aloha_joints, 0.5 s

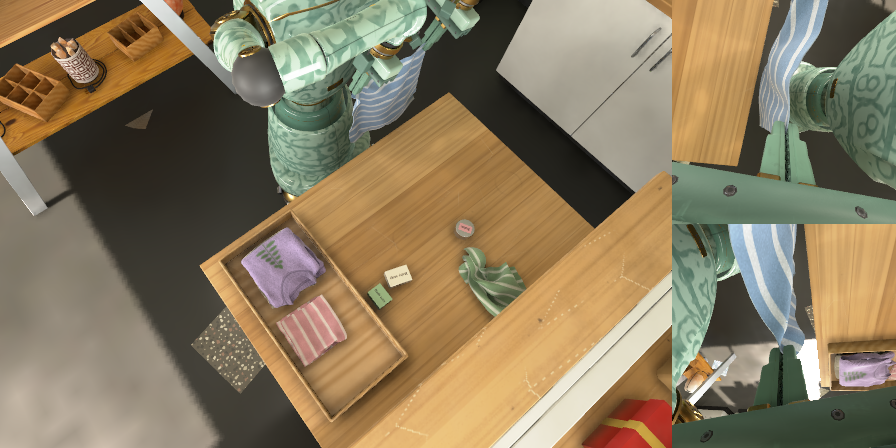R joints 140 19 -95 111 -94 130 -49, 364 -93 279, -19 -31 -93, 98 1 -20, 2. L joints 153 47 -111 125 -63 84 -45, 367 117 279, -19 -34 -92, -98 -1 21, 2. Torso joints 179. Base. Camera 813 -491 1011, -28 20 -94, 61 79 -1
[2.673, 0.823, -1.939, 2.181, -1.092, 1.463, -0.782, 0.02, 2.446, 0.334, -1.654, 1.942, -1.639, 2.269, -0.856, 0.02, 0.179, 0.000, 0.000, 0.000]

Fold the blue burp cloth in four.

[2.655, 0.842, -1.921, 2.185, -1.112, 1.484, -0.785, 0.01, 2.445, 0.347, -1.659, 1.952, -1.641, 2.268, -0.861, 0.01, 0.180, 0.000, 0.000, 0.000]
